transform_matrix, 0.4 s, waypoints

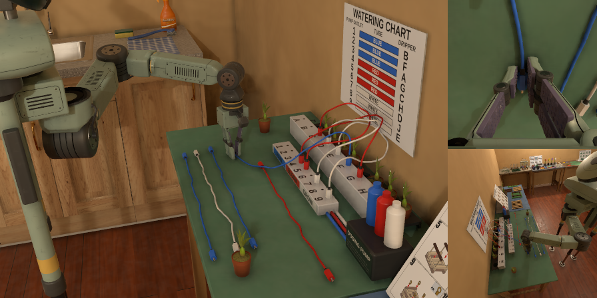R 703 95 18, -1 3 -100, -100 -1 1, 13. Base. Camera 133 -1215 720, 34 83 -44, 91 -41 -6
matrix: 0.008 -1.000 -0.005 0.703 -1.000 -0.008 0.030 0.095 -0.030 0.005 -1.000 0.018; gripper: 0.013
base: 0.000 0.000 0.000

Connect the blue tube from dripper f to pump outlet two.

matrix: 0.010 -0.992 -0.123 0.701 -0.915 0.041 -0.401 0.088 0.403 0.117 -0.908 0.055; gripper: 0.000
